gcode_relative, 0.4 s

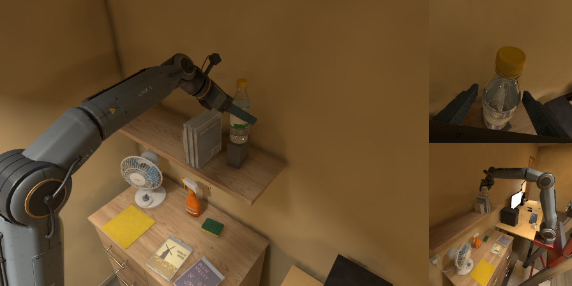R 731 -33 693, 67 -37 -64, -48 -88 0, 92. Camera 67 -434 1164, 62 49 -61, 62 -79 -1

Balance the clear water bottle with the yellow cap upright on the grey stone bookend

G91 G1 X0.0 Y-0.1 Z0.3 A0.0 B0.0 C0.0 S128.0
